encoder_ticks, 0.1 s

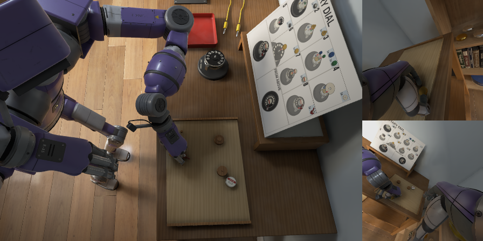R joints -21 113 115 134 114 -101 60, 311 -182 1202, 0 0 -100, 97 25 0, 96, tips 15 -12 123, 21 106 124, 4 106 125, -13 107 122. L joints 108 32 -93 124 42 -72 68, 444 -20 870, 0 0 -100, -86 51 0, 15, tips 17 -26 106, 17 -68 107, 6 -43 74, -10 -40 66. Torso joints 382. Base. Camera 531 -255 1732, -10 39 -92, 95 30 2
1804,3339,3361,3570,3342,903,2730,96,15,-12,123,21,106,124,4,106,125,-13,107,122,3272,2415,989,3463,2526,1228,2820,15,17,-26,106,17,-68,107,6,-43,74,-10,-40,66,382,0,0,2048

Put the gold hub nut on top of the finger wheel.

1804,3339,3361,3570,3342,903,2730,96,15,-12,123,21,106,124,4,106,125,-13,107,122,3263,2415,984,3460,2513,1233,2821,15,17,-25,106,17,-68,108,6,-43,74,-10,-40,66,382,0,0,2048
